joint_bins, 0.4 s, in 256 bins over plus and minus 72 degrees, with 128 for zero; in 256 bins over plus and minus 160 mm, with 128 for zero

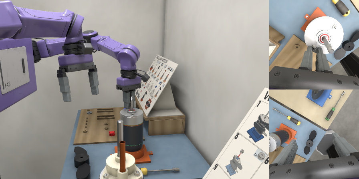R joints 123 46 77 122 -37 -113 -31, 413 -147 335, 13 -11 -98, -63 -77 0, 94. L joints 102 28 74 86 72 97 -23, 546 102 215, 0 0 -100, -75 -66 0, 15. Torso joints 747. Base. Camera 598 -827 535, -3 97 -26, 100 3 0

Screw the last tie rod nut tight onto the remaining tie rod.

128 128 128 128 128 128 128 255 128 128 128 128 129 128 130 21 128 128 128 128
